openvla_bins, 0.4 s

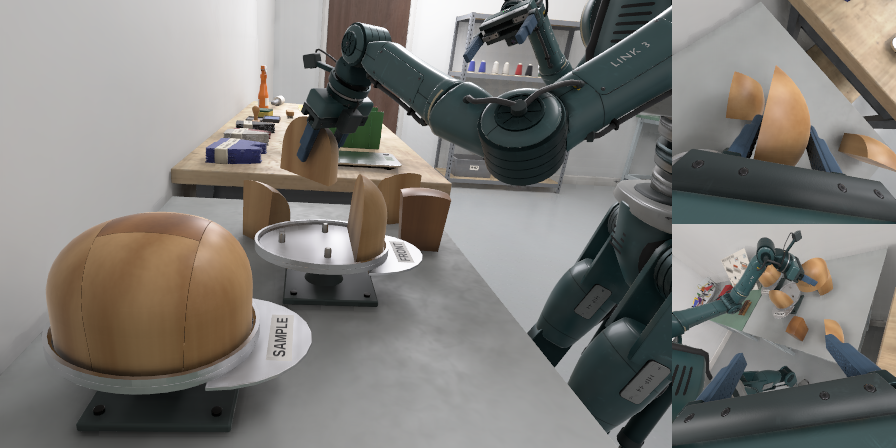R 328 -369 941, -52 72 -45, -63 3 77, 110. L -32 -131 821, -38 66 64, 76 -18 63, 57. Base. Camera 326, 7 -94 -34

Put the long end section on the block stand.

128 128 128 128 128 128 255 107 121 118 132 74 108 111 128 128 128
